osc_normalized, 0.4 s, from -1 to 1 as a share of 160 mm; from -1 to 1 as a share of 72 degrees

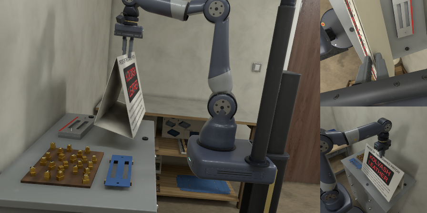R 477 -91 1292, 1 0 -100, 100 -7 1, 12. Base. Camera 370 1120 1379, -4 -97 -23, -99 2 11

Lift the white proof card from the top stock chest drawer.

[-0.051, -0.101, 0.002, 0.000, 0.001, -0.226, 1.00, 0.000, 0.000, 0.000]
